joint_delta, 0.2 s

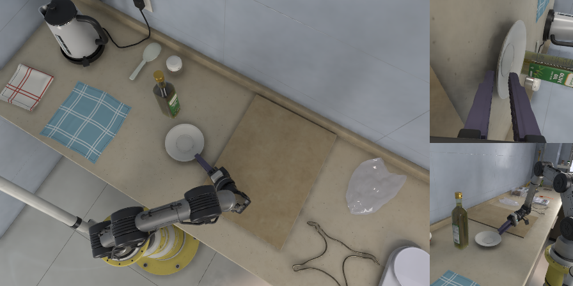R joints 43 36 35 92 61 73 -74, 366 -71 33, 31 85 -42, 14 39 91, 19. Camera 170 -264 1138, 24 15 -96, 51 -86 -1

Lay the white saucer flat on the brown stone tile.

R486502507502516490491500
